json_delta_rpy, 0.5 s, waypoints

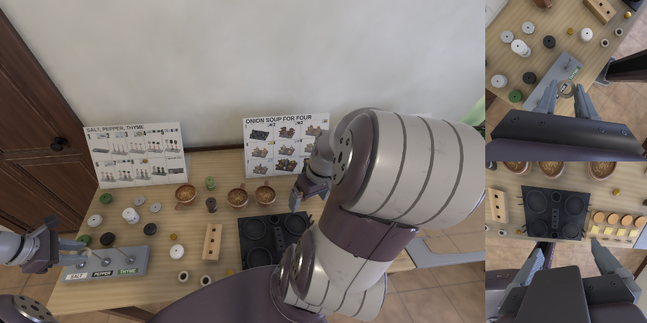R 240 -332 1173, 0 -1 -100, 0 -100 1, 94. L 388 330 1075, 8 -42 -90, -98 -17 -1, 34. Base. Head -22 48. Camera 14 -30 1704, 62 -26 -74, -38 -92 0

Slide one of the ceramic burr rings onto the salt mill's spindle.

{"right": {"position": {"x": 0.3, "y": 0.6, "z": 0.1}, "rotation": {"roll": -0.1, "pitch": 0.0, "yaw": 0.0}}, "left": {"position": {"x": 57.3, "y": 102.3, "z": -14.3}, "rotation": {"roll": 0.1, "pitch": -0.2, "yaw": 23.2}, "grip": 0.24}, "base": {"forward": 0.1, "left": 0.1, "turn_left": 0.0}}
